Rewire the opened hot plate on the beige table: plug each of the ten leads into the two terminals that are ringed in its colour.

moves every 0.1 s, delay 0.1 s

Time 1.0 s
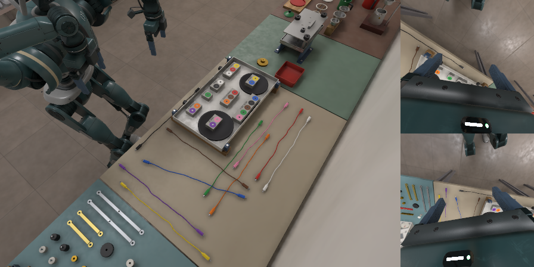C559 R406650396501600501524499597110e346595349 L452669465500600499524501597110e443627538

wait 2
L499501498499499501500
L498501495497499503500
L497502491494498504500
L496502488492497506500e500503502
L494502485490496508500e500503503
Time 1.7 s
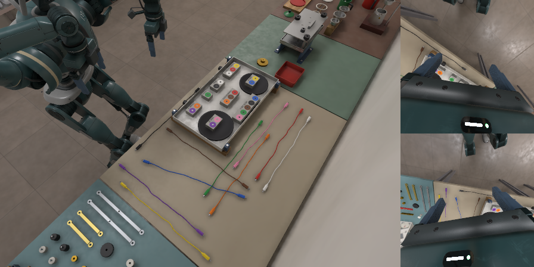C559 R406650396501600501524499597110e346595349 L451670462495600493521508597110e444628538

L494500481488495509500e500503503
L494499478486493511500e501506503
L495497475485491513500e501509504
L497494473483489514500e501510504
L499490471481487515500e501510505
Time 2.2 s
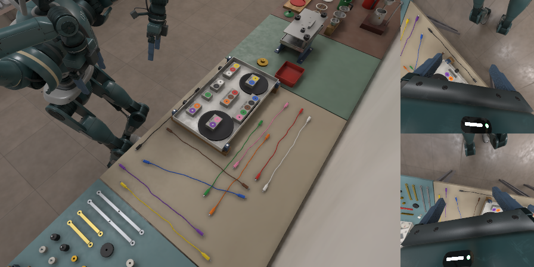C559 R406650396501600501524499597110e346595349 L448668448476590463501539592110e444632540

L503485469480485517500e501511506
L508481469479484518500e501513505
L516477471478481520500e500514507
L524474473477478521500e499512508
L534472477477476522500e499513508
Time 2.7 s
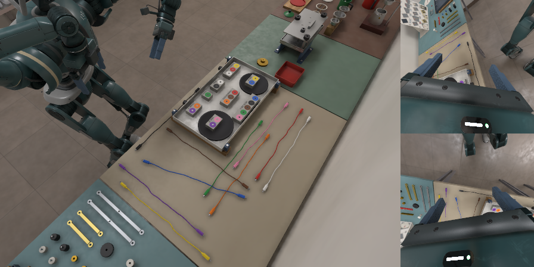C559 R406650396501600501524499597110e346595349 L455657432470555422454563562110e444638543

L545471483477473523500e499515508
L556473491477470524500e498514509
L566477501477468525500e498513508
L575484513478466526500e497514509
L580492523480465526500e498516507
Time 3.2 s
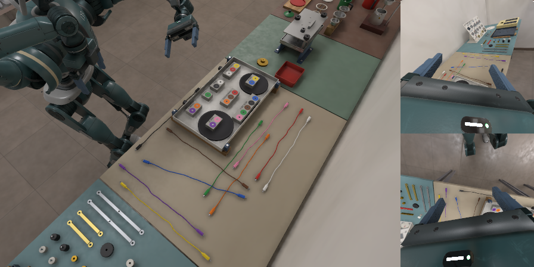C559 R406650396501600501524499597110e346595349 L488644430509509401410543495110e443646547

L579498526482465524500e499513503
L566498517485468518500e504504492
L552496503489472511500e508498482
L542494496493474508500e509493477
L535497496495474507500e509490474
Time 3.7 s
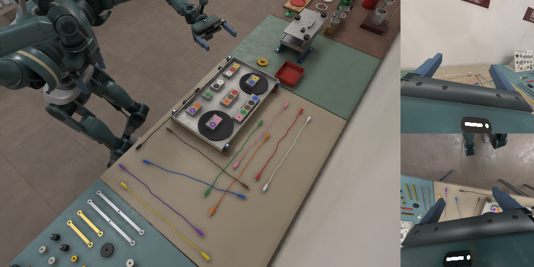C559 R406650396501600501524499597110e346594349 L522642438563495422422506437110e446647542

L530500499497474507500e508490473
L526502502498474507500e507490472
L520505505500474507500
L514506508500475507500
L509508511501475507500
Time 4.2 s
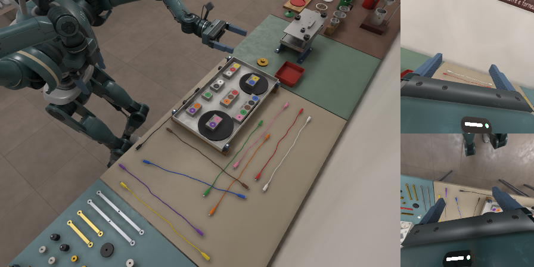C559 R406650396501600501524499597110e346595349 L535645440592504461461495408110e449642527

L505508514502476507500e502489474
L502511520502475508500e500486476
L501517532500473512500e499487481
L501523544496471516500e499489486
L499524551494470517500e498489491
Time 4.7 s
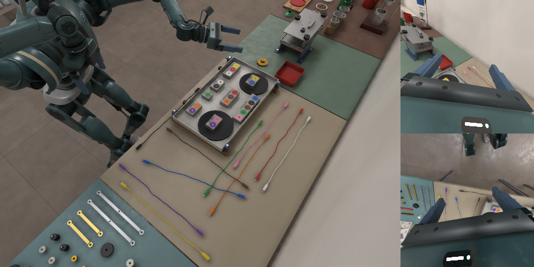C559 R406650396501600501524499597110e346595349 L537653455596525510512491401110e449636516

L495523549494472516500e498490494
L490520544494474514500e498492496
L485517540494475513500e498492496
L483513534495478512500e498492497
L482510529497480511500e498493497
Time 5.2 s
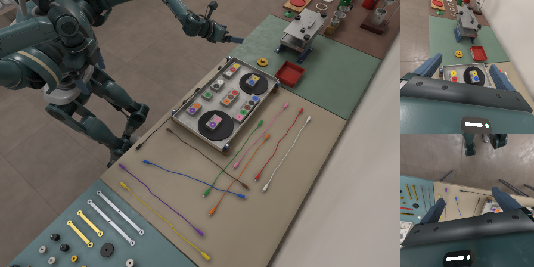C559 R406650396501600501524499597110e346595349 L530664479572552547559491420110e448631514

L482507524498482509500e498494496
L483505519498484508500e498495496
L485504515498487507500e498495498
L487502512498489505500e499497499
L489501509499492504500e499497499
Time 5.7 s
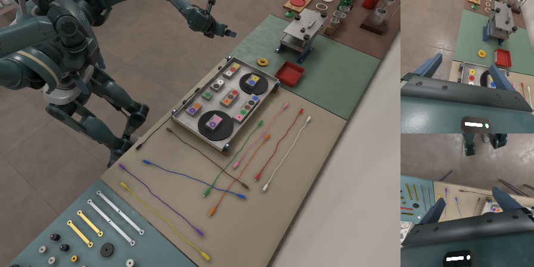C559 R406650396501600501524499597110e346595349 L521666489548562562580498440110e448629513

L492501506499494503500
L496500504500496502500
hold
hold
hold
hold
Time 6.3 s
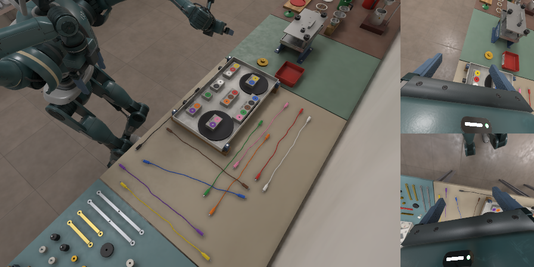C559 R406650396501600501524499597110e346595349 L519667491542564564584500445110e447628512

R501500500501501499500
R503500500503503498500
R505499501505505497500 L499500500
R507498501508508496500e492504496
R510497501511510495500e489506494 L500500500
R513496501513512493500e487510491
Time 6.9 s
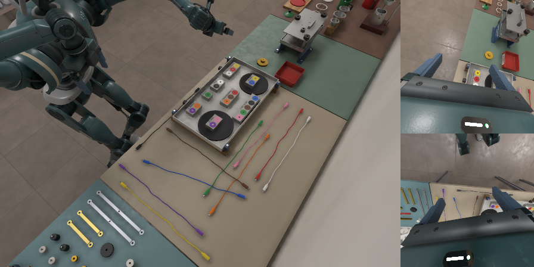C559 R408649397505600508532491594110e344596348 L519667491542564564584500445110e447628512

R516494500516515492500e486513490
R518491500519517491500e484515488
R521488498521518490500e483518487
R523486496524520490500e483521487
R526482493527522490500e483525486
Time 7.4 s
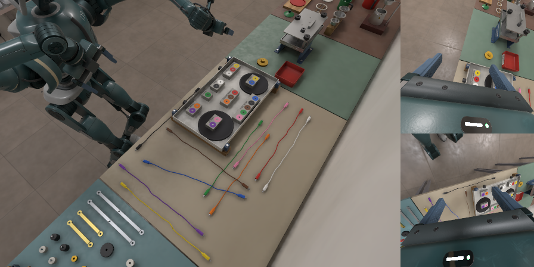C559 R418644396530587538554451569110e334606340 L519667491542564564584500445110e447628512

R528479489530523490500e485528486
R529476485533523490500e486531486
R529474480535523491500e488534486
R530473475538523492500e492537486
R530474470541522493500e495541486
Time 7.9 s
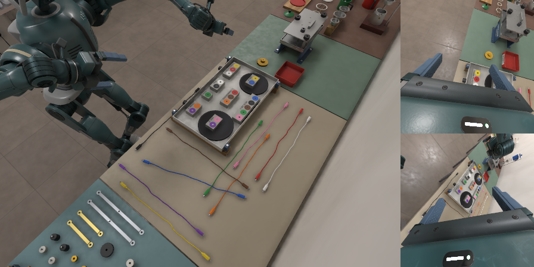C559 R432633389562551560559420507110e328620334 L519667491542564564584500445110e447628512

R530476464543522494500e499541488
R529481460545521495500e503542490
R529487459546519496500e509544491
R530495459548517497500e515543493
R531505462548515499500
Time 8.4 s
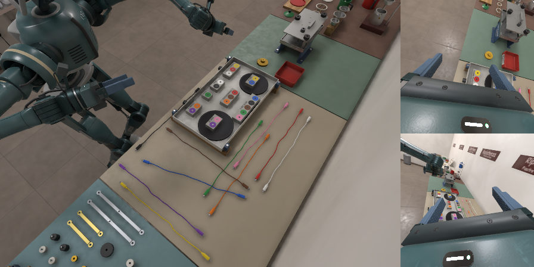C559 R449621368588495548538446425110e329643328 L519667491542564564584500445110e447628512

R533514466548513501500
R534520475547511502500e533538500
R536530483545511504500e537533503
R536532491541511504500e540527505
R538533495536512506500e545522508
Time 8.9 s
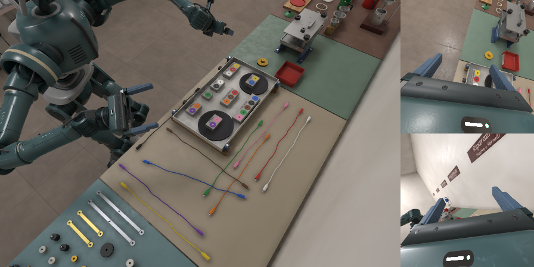C559 R467631352596471507516531406110e345665327 L519667491542564564584500445110e447628512

R540532496529514509500e550516511
R539530498521516514500e553508514
R538529505514516519500e553498515
R533528515507513523500e553489518
R527527525503510527500e553482522
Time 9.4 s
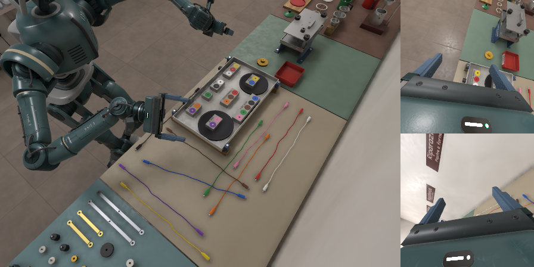C559 R491650352595502468477572435110e379670336 L519667491542564564584500445110e447628512

R521527534500507530500e550478525
R516530541499504531500e548473529
R512534542499503530500e542472531
R508535539498503527500e537472533
R505532534498504524500e532472534
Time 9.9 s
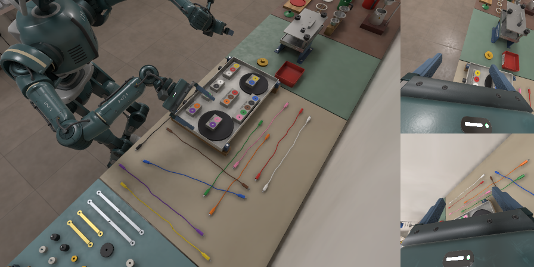C559 R501667373576550459436547439110e404656352 L519667491542564564584500445110e447628512

R502526527497506521500e527472535 Le500500499
R498517520496508517500e522472534
R496509515495509514500e516474532
R495501511495509512500e513476531
R494495508495509509500e511478529
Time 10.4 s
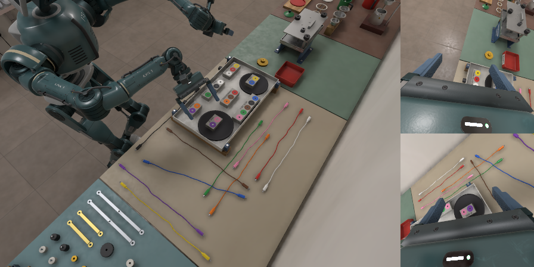C559 R501677385548569445417517447110e416641371 L519667491542564564584500445110e447628512

R494492505495509507500e508480527
R494489503494509505500e506482526
R494487503495508503500e504484522
R495487503496507502500e502487519
R496487502497506502500e502489517
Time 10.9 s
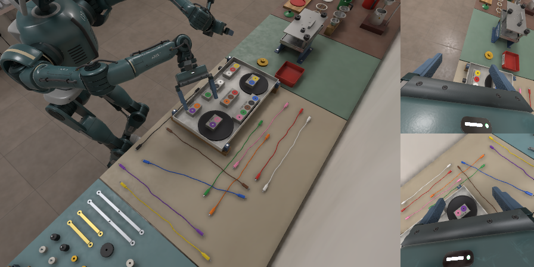C559 R497671388531567432408503461110e418632384 L519667491542564564584500445110e447628512

R497490501497505501500e501491514
R497492501498504500500e500492510
R498495501499502500500
R499496500499501500500
R500499500
